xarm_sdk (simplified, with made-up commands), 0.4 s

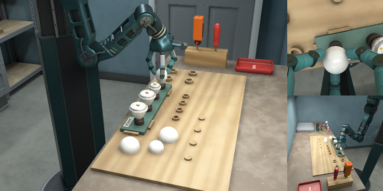R 231 280 94, 1 -1 -100, 9 -100 1, 41, tips 0 -27 152, 25 15 152, -26 15 153. Base. Camera 1313 -286 642, -81 36 -47, 42 91 -3
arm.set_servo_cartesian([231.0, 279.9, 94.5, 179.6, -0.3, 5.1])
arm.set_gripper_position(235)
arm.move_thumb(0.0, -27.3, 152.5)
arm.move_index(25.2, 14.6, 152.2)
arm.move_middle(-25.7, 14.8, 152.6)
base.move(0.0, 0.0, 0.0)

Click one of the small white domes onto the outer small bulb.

arm.set_servo_cartesian([230.9, 279.7, 93.3, 179.6, -0.3, 5.1])
arm.set_gripper_position(292)
arm.move_thumb(0.0, -34.0, 152.6)
arm.move_index(30.9, 17.8, 152.3)
arm.move_middle(-30.9, 18.0, 152.7)
base.move(-0.1, 0.0, 0.0)
